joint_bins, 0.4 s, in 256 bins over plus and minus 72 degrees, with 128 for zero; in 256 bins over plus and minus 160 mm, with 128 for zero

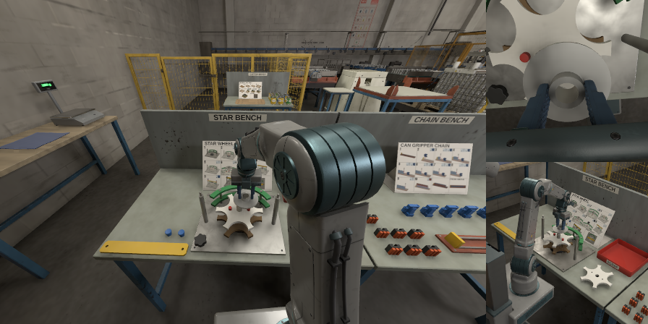R joints -24 12 -12 109 3 59 16, 484 101 205, 1 0 -100, -10 -99 -1, 39. Torso joints 519. Base. Camera 12 145 688, 83 -6 -56, -7 -100 0

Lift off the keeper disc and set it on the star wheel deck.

136 117 123 153 126 114 115 65 128 128 128 128
